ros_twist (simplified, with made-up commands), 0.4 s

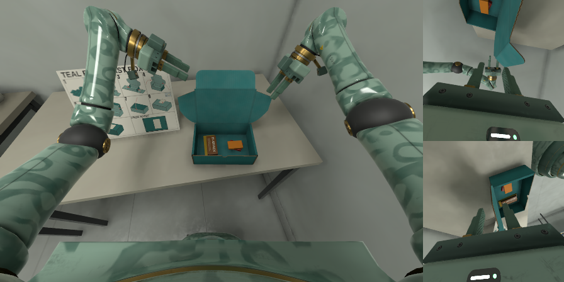R 609 -229 223, -14 43 -89, -99 1 16, 40. L 586 85 315, 0 -85 -52, 100 0 0, 40. Base. Head 0 54. Camera 152 0 551, 58 0 -81, 0 -100 0

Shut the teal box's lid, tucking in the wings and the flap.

right_twist: {linear: {x: -0.009, y: 0.030, z: -0.063}, angular: {x: 0.00, y: 0.00, z: 0.00}}
right_gripper: {position: 0.040}
left_twist: {linear: {x: 0.000, y: 0.000, z: 0.000}, angular: {x: 0.00, y: 0.00, z: 0.00}}
left_gripper: {position: 0.040}
cmd_vel: {linear: {x: 0.000, y: 0.000}, angular: {z: 0.000}}
head: {pan: 0.00, tilt: 0.00}
